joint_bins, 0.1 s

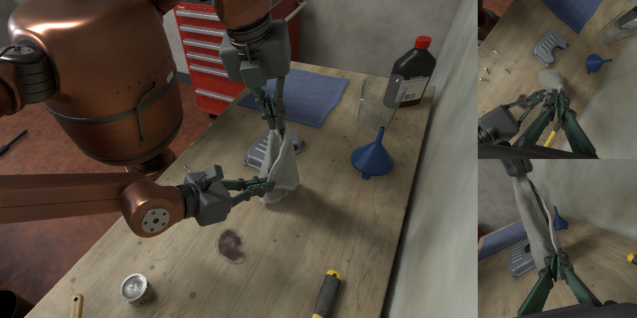R joints 84 85 -106 124 70 7 12, 605 -172 1026, 47 76 -44, 85 -53 0, 2. L joints 117 5 -77 26 -86 107 149, 617 -130 1188, 10 22 -97, 96 24 16, 2. Torso joints 414. Camera 777 -535 1533, -37 59 -72, 89 44 -10

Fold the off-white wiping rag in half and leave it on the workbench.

147 130 105 127 113 135 143 0 126 135 129 141 128 127 124 0 128
